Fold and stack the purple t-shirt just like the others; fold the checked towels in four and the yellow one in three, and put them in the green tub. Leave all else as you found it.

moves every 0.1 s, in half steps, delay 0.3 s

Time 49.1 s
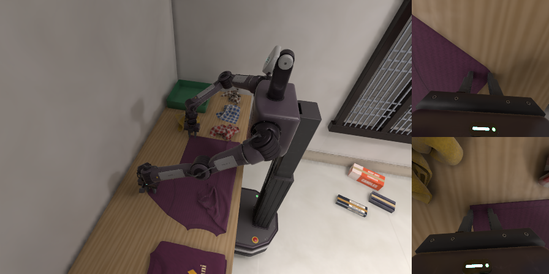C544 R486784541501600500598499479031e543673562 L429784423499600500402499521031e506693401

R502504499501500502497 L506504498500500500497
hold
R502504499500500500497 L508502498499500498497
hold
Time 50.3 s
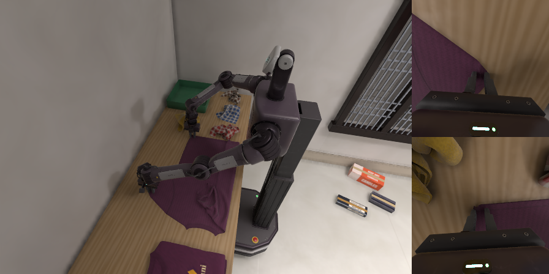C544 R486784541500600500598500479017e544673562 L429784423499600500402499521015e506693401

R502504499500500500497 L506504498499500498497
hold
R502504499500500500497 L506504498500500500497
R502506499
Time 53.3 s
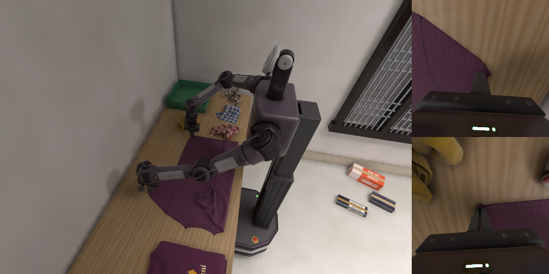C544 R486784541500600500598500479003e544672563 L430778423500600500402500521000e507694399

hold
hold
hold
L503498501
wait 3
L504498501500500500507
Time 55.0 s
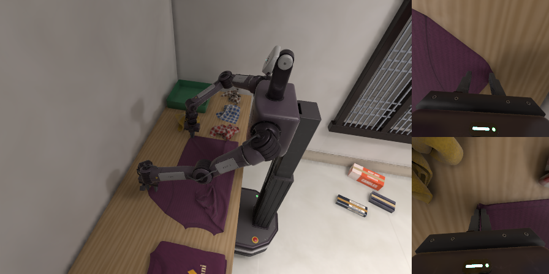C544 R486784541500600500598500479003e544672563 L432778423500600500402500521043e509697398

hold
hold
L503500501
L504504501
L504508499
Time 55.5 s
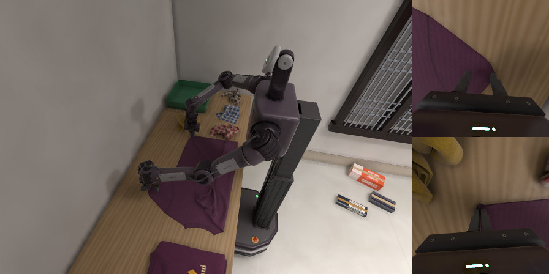C544 R486784541500600500598500479003e544672563 L433778423500600500402500521046e509698398

L506512498
L504512499
L506512500
L504508501
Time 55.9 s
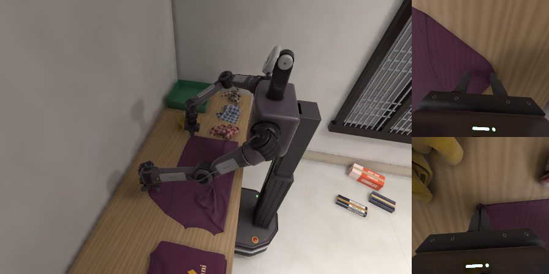C544 R486784541500600500598500479003e544672563 L433780423500600500402500521046e509698398

L504506499
hold
hold
hold
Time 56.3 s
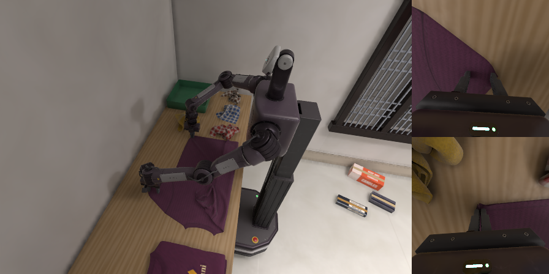C544 R486784541500600500598500479003e544672563 L433783423500600500402500521046e509698398

hold
L504502501
L504504501
L502504499
L504504499
hold
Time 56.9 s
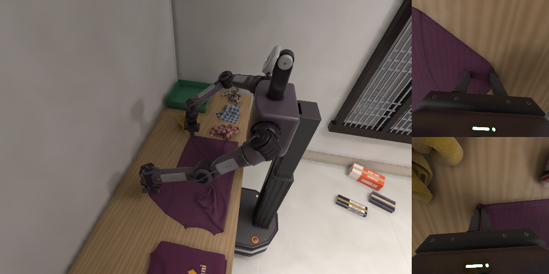C544 R486784541500600500598500479003e544672563 L433784423500600500402500521046e509697398

L506504498500500500495
L508504499
L510504499500500500490
L511504496
L511504496500500500490
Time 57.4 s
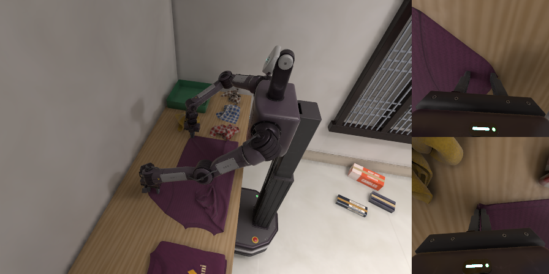C544 R486784541499600500598500479003e544673563 L433784423500600500402500521046e509698398

L512504498500500500492
L512504498499500498490
L511506496
L510504497500500500495
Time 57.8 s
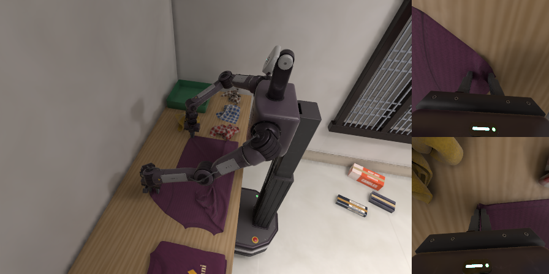C544 R486784541500600500598500479003e544673563 L434784423499600500402499521032e511699397

L511504496
L511504496500500500494
L513504496
L511506496499498498495
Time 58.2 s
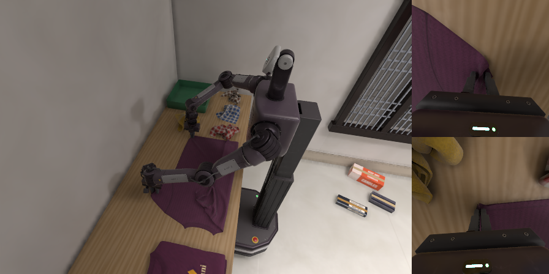C544 R486784541500600500598500479003e544673563 L435784423499600500402499521021e512700397

L511506496
L511506496500500500497
L511504496
L511504496499500498495
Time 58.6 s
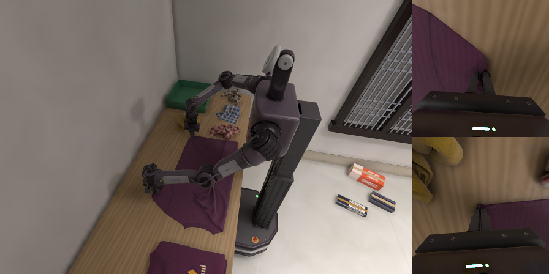C544 R486784541499600500598501479003e544673563 L437784422500600500402500520011e513701396

L511506496
L511506496
hold
L508504498
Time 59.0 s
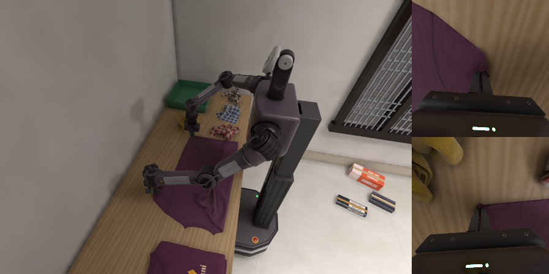C544 R486784541500600500598500479003e544673563 L438784422499600500402499521004e514703395

hold
L506506498
hold
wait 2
R504504499500500500490 Le492492501
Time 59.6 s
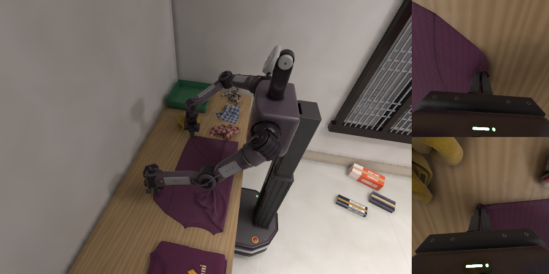C544 R486784541499600500598500479003e544673563 L438784422500600500402500521004e514703395

Le482480497
L506506498e476472497
Le475468500
Le478470503
Le478470505
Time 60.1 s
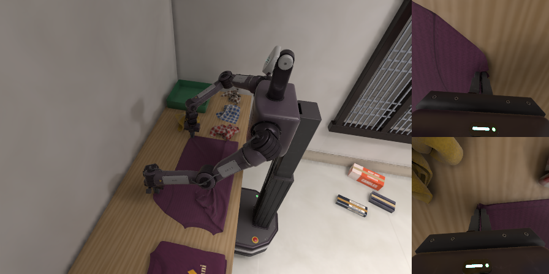C544 R486784541499600500598501479003e544673563 L438784422499600500402499521004e511700394

Le479470507
Le482472510
Le483474514
Le484476516
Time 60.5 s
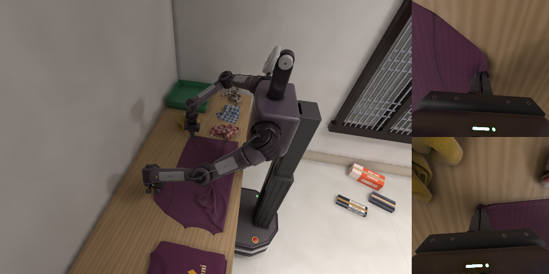C544 R486784541499600500598501479002e544673563 L438784422499600500402499521004e507694394

Le486478515
Le488480516
Le489478518
hold
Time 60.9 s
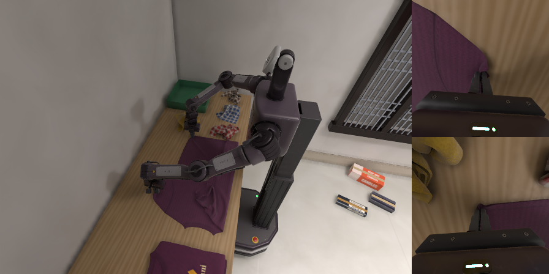C544 R486784541499600500598501479002e544673563 L438784422500600500402500521004e504689395

Le493484517
hold
Le495486516
L506504498
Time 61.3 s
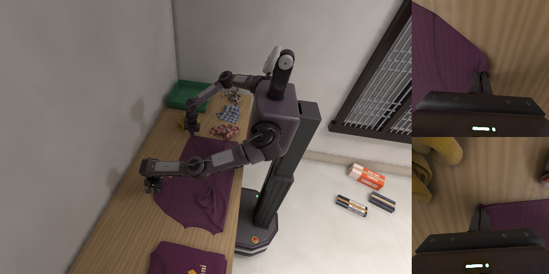C544 R486784541499600500598501479002e544673563 L438784422500600500402500521004e502685396

R502500499 L506500498
R502496499 L508492498
R504490499 L508482498
R506482498 L510470497
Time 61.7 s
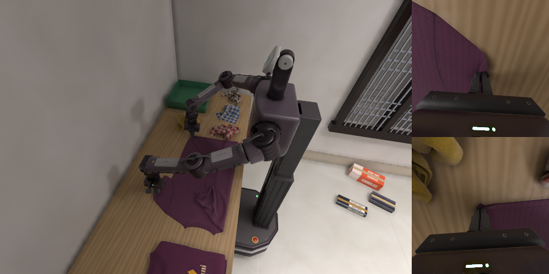C544 R486783541500600500598500479002e544673563 L438784422500600500402500521004e501683396

R508476499 L510460497
R508474498501500502500 L511456496501500504500e495480466
R508474498501500504500 L516454497502500506500
R511472496502500506500 L523450495502500506500
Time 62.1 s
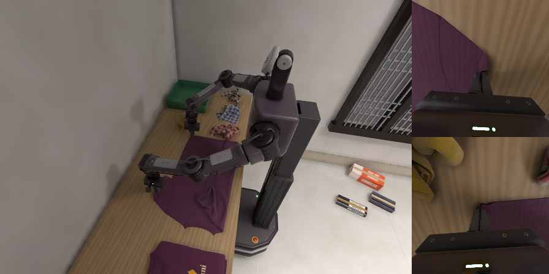C544 R486780541499600500598500479002e545671565 L439778422500600500402500521004e500681390

R516470497502500508500 L529446493502500508500
R520470496503498510500 L535446491502500508500
R522472495501500510500 L539448490502500508500
R522476495501500510500 L541456491503500510500e517476446
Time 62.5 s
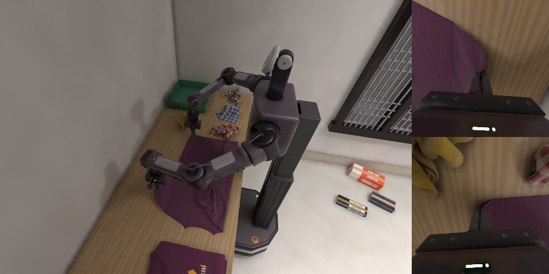C544 R488774540495600501598505479002e550668569 L443767421494600501402494521004e502678375

R523482495503500510500 L543466490503500510500e518476450
R525484494503500510500 L547470489503500510500
R527484493501500510500 L550472486501500510500
R530484495502500512500 L554474485501500510500
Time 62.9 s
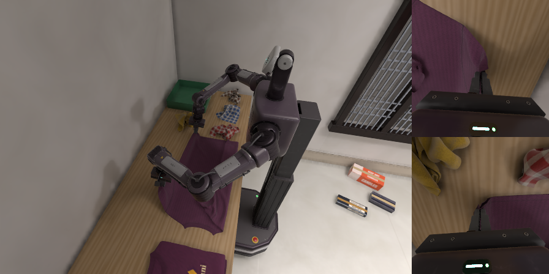C544 R493769539488599503597513480002e557665574 L452757419487599503403487520004e507673362

R532488494502500512500 L556476486503500510500
R532490494503500510500 L558480486503500510500
R531492492503500510500 L556486486501500510500
R529496493502500512500 L555494487502500512500
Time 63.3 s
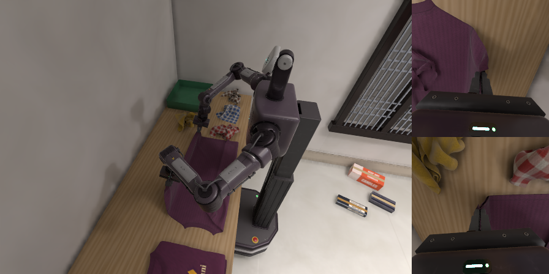C544 R499766538479598504596521480002e565664578 L463752416479598504404479520004e515671350

R529498493502500512500 L556500486504500511500
R531502492502500512500 L559506488503500510500
R531506492504500511500 L559512488503500510500
R534510493503500510500 L556520486504500511500
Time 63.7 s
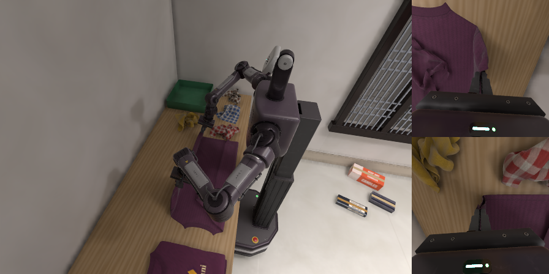C544 R506765536471596506594529480002e573664581 L476750413471595506407470520004e524669341

R532512494501500510500 L556524486502500512500
R529514493502500512500 L553526487502500512500
R525514494502500512500 L549528491503502510500
R522514495502498512500e517500501 L543528490503502510500
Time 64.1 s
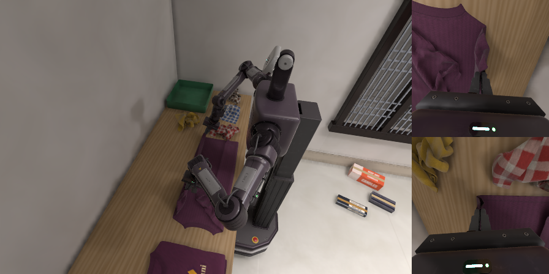C544 R512767535464593508591537481002e580664582 L488754410463593508409462519004e533667334

R520514496501498510500 L535526491504500511500
R517514495501500510500 L532526494504500511500
R517516495503500510500 L530528495503500510500
R516516497503500510500 L525530494503500510500
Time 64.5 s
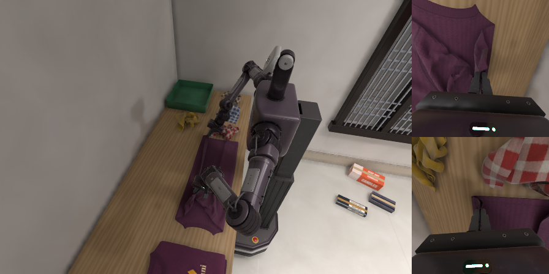C544 R517770534456589509588545482002e585664583 L498760408456589509412455519004e542665330

R514516498501500510500 L523532493503500510500
R512518498501500510500 L521532493501500510500
R510520499503500510500 L518532496502500512500
R508518499502500508500 L513532496501500510500
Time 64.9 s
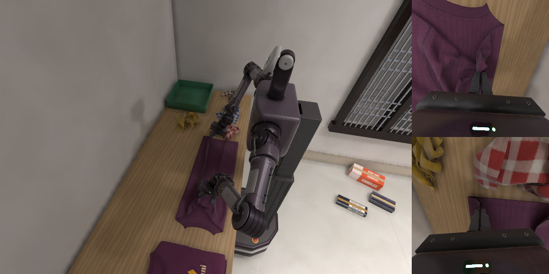C544 R520774533450586510584551482002e586666582 L504768406451586511416450518004e545666329

R506514498501500508500 L509526495502498508500
R504510499 L504518499502498506500
R503506501501502504500e503512497 L503512501501500504500
hold
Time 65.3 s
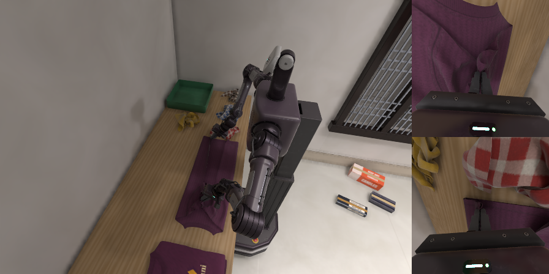C544 R522778533445583511581556483002e585670581 L507775405445583512419444517004e544673331

L502500499
hold
hold
hold
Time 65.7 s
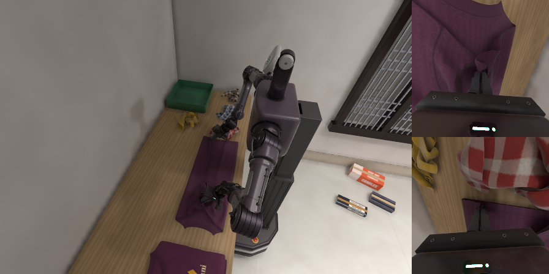C544 R522779533444582512580558483002e585671581 L507776405444582512420443517004e544675332

hold
hold
R499498498 L500500500
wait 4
R504498499499500498511 L504498499499500498510
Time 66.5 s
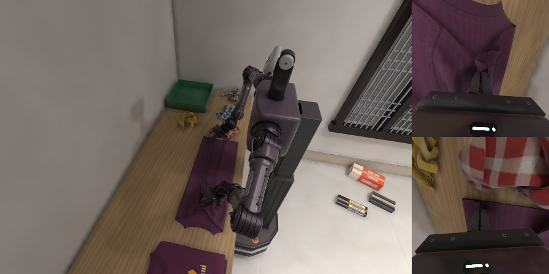C544 R522779533444582512580558483002e585671581 L507776405444582512420443517004e544675332

R504498501499500496527 L504498499499500496525
R506496498498500492500 L506500500498500492500
R508494498498500488500 L508500499498500488500
R510496499497500484500 L511498496498500486500
R514498498496498482500 L517500495496500482500
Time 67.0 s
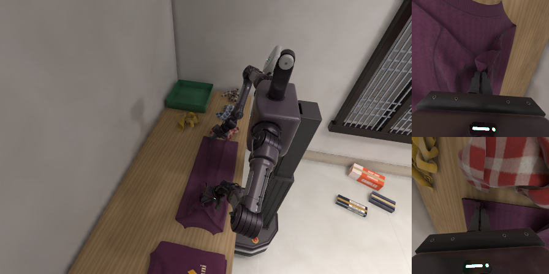C544 R522779533446583511581556483008e586670581 L507776405446583512418445517013e544673331

R520498496496500480500 L523500495496500480500
R524500497495500478500 L527498493495500478500
R526502496495500478500 L532498494495500478500
R528502495495500478500 L534500493495500478500
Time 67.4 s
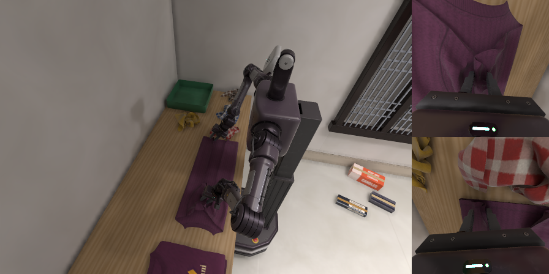C544 R524778532456589509587545482029e586668582 L510776405456589510412455518029e544670330

R527500493497500476500 L533500492495500477500
R527496493497500476500 L533498492495500477500
R525490494496500480500 L533492492495500478500
R526482496496500482504 L530482495496502480504
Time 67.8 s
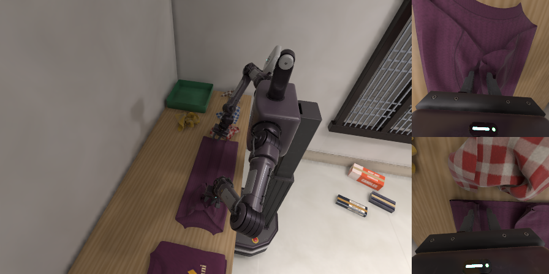C544 R530779531471596506594529480029e583668582 L516776404471596506406471519029e542669331

R520468496496500482500 L524472497496502482500
R512458498496500482509 L514466498496500482510
R504452499496500482500 L505462496495500483500
R500448500498500486509 L499460498496500487515
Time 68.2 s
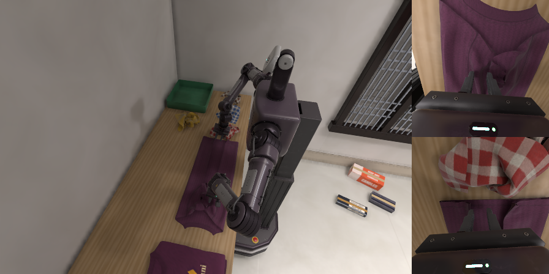C544 R535776530486599503597514479029e581667582 L522773402487599503403486521029e540669332

R496450501499500490500 L496460499497500490500
R496456501 L494464500498500494503
R496468499499500496500 L494474502
R496480501499500498500 L496484501
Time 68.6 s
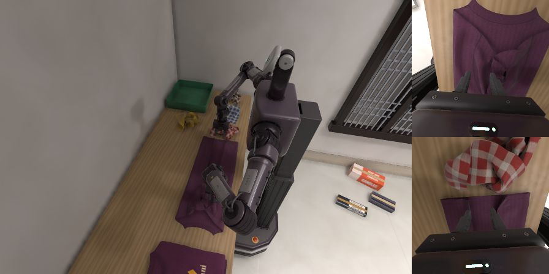C544 R535765530498600501598503479044e579664582 L523765402498600501402498521044e537669333

R498490501 L498492501
R502496499500500500503
hold
hold
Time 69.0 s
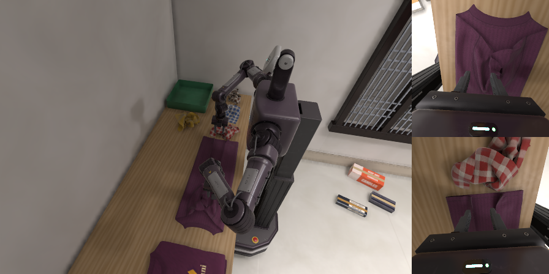C544 R534759530500600500598500479044e579662582 L521760402500600500402500521047e536668333

hold
hold
hold
E507497
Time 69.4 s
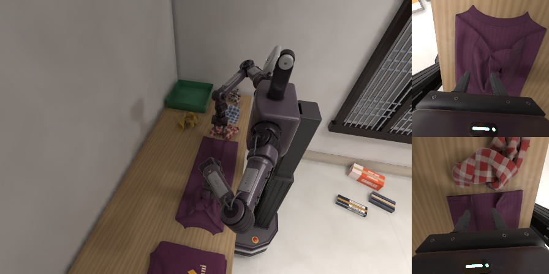C544 R534758530500600500598500479047e579662582 L521760402500600500402500521047e536668333

E527490
E557479
E590466
E618456
E638448
E647445
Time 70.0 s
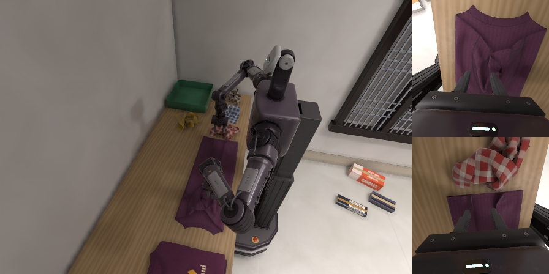C544 R534758530500600500598500479047e579662582 L521760402500600500402500521047e536668333

E645445
E631451
E607460
E575472
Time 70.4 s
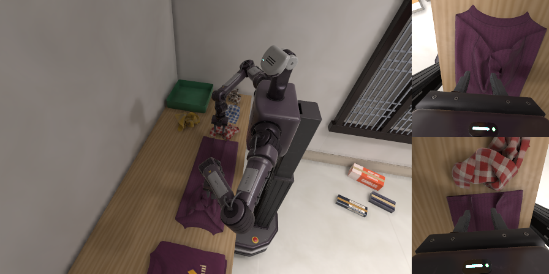C544 R534758530500600500598500479047e579662582 L521760402500600500402500521047e536668333

hold
hold
hold
hold
